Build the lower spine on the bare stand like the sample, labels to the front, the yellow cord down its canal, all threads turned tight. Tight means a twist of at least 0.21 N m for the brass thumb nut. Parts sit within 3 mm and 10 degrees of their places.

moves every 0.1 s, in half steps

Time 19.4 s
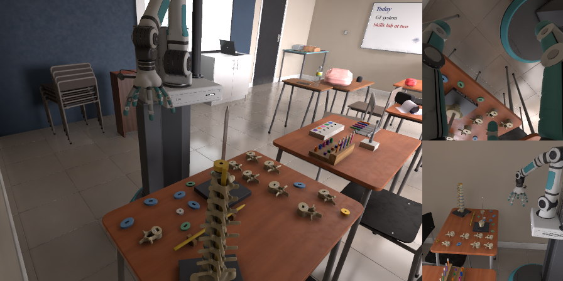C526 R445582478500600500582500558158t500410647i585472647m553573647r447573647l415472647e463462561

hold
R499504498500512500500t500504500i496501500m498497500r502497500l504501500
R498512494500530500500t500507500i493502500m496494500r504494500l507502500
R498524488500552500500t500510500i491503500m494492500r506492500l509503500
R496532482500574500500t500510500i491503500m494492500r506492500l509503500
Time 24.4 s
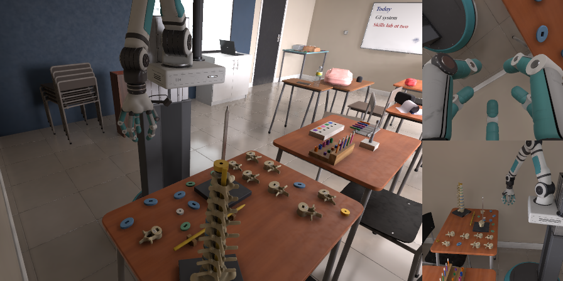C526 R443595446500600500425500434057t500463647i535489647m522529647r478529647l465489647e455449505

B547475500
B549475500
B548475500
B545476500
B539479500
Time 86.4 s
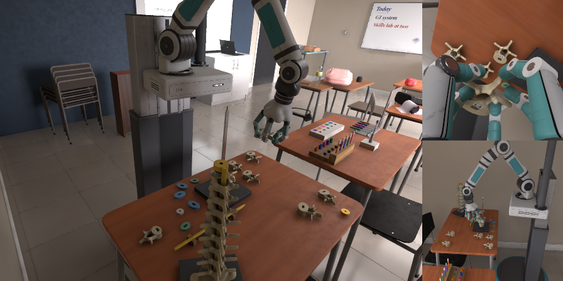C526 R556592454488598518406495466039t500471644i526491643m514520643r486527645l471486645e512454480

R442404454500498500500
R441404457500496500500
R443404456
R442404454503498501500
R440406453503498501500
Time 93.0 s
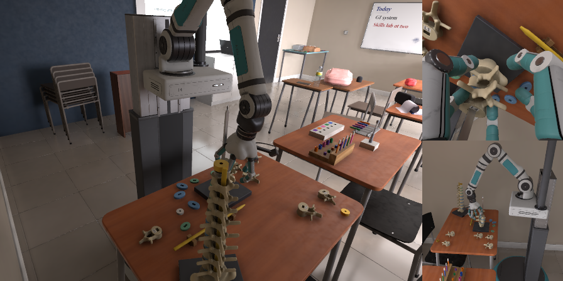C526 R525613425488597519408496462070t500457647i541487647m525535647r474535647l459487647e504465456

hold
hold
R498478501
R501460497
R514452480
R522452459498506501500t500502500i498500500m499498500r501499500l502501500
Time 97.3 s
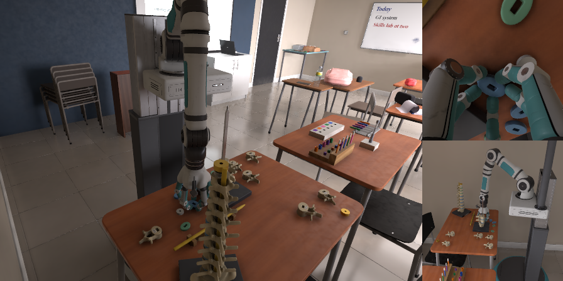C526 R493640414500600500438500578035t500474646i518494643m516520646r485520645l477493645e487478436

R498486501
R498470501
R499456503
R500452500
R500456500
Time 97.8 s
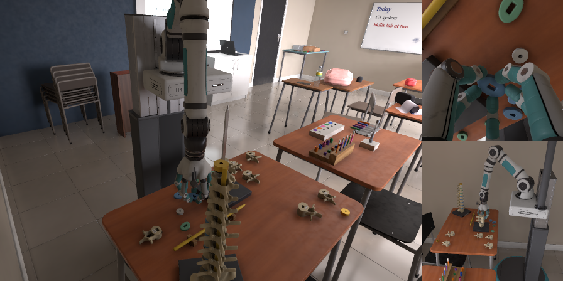C526 R493631414500600500438500578035t500474646i518494644m516520646r485520645l477493646e486472441

R500466500i497502498m490493495l510502496
R498480501
hold
hold
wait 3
R501500502
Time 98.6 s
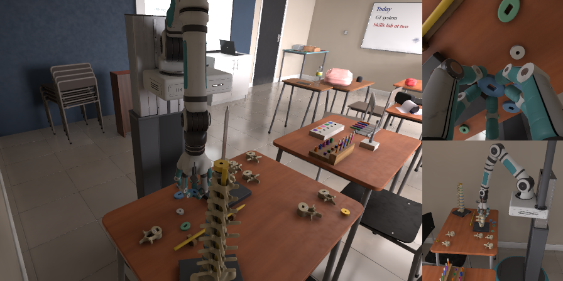C526 R493628414500600500438500578035t500474646i518495643m515521646r484520646l477492646e485468444

Ri497500499l511503495
hold
hold
R501480504500494500500
R504458507500484500500
R510430511500472500500
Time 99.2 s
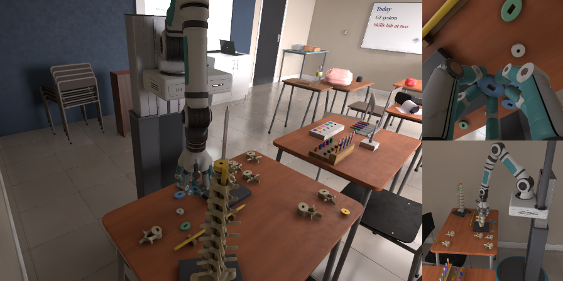C526 R494624414500600500434500575035t500474646i518494644m515521646r485520646l477492646e485465447

R515408514500462500500
R518392517500454500500
R517386518500452500500
R517384518500452500500
R518384517502452499500
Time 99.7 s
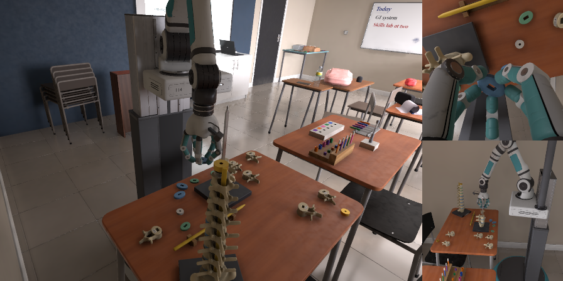C526 R498596418500600499409500542035t500474646i518494644m515521646r485520646l477492646e481447471

R518384517502452499500
R518384517502450499500
R519384519502450499500
R524386521500450500500
R533394529500446500500
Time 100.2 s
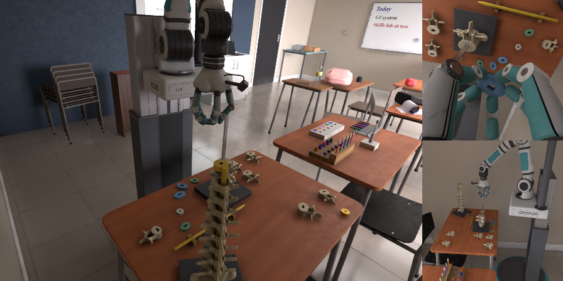C526 R504565424500600499400500497035t500474646i518494644m515521646r485520646l477492646e473438497

R545406539502444499500
R552438548502450499500
R554472547502458499500
R536508532503474501500t500509496i498500499m490493495r507492495l510504495
R517528513502490499500
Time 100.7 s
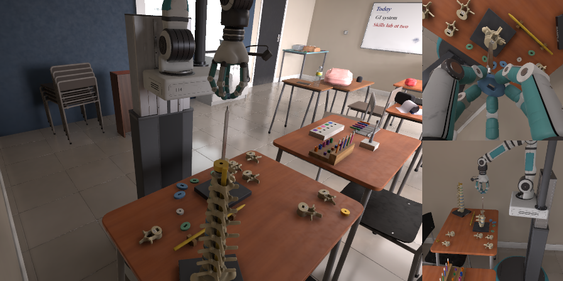C526 R517552435499600500410499457035t500474646i518494644m515521646r485520646l477492646e469437508

R503528503
R500518500
R498512501
R497508499
R497506499
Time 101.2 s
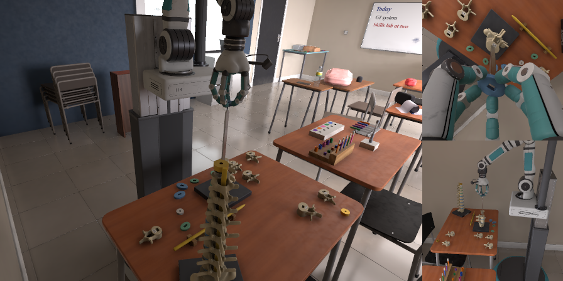C526 R517557435500600500410500456035t500474646i518494644m515521646r485520645l477493646e471437505

hold
hold
R498500501
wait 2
R498510501
R498520501
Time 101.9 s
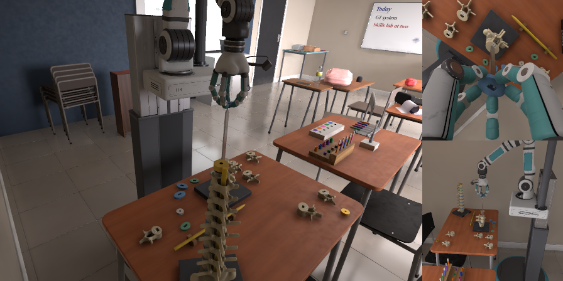C526 R517558435500600500410500456035t500474646i518494644m515521646r485520645l477493646e471437505

R497526499
R497526499
R497528499
R499532498503500503500
R503538497518500515500
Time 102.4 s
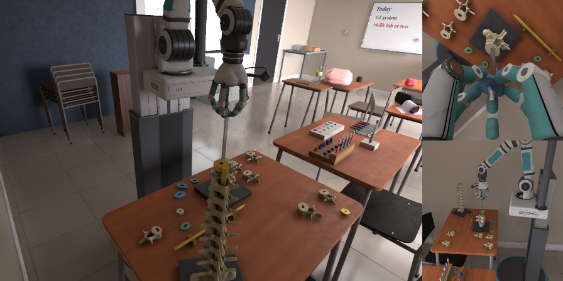C526 R517566435499600501410500456035t500474646i518494644m515521646r485520645l477493646e475438499

R504542494533500529500
R506546492539500535500i499500500l511502496
R507550489540500537500
R506558492536500532500
R504566494530500526500i496502498m493493496r507492496l513502494
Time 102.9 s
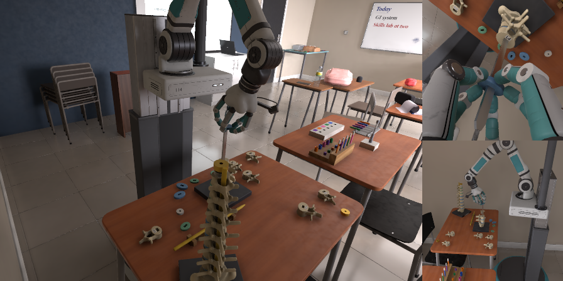C526 R518579434470590533412488454032t500477645i517494644m513521645r485519645l478493646e495450471

R501574497518500515500t500505498i498501499m495494498r506494497l509501496
R500586500506500506500i497501498m494493497r507493496l510502495
R498582501t500506498m494492496r508492495
R498570501i499501499
R498552501r507492495
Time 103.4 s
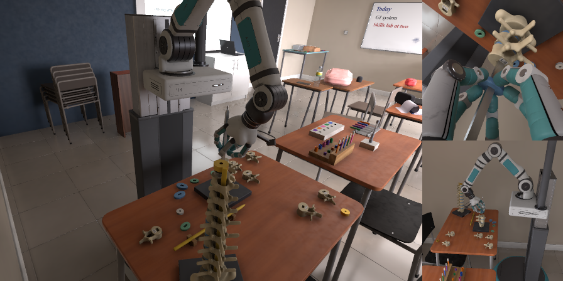C526 R518599434464584541413485453031t500477645i515495642m513521645r485519646l478494646e506465457

R498538501t500505497m495493496
R498522501t500502499m498497499r503497498l504501498
Rt500499500i500499500m500500501r500501500l499500500
R498500501i501500500m500501500
Rt500499500i501499500m500501500r499501500
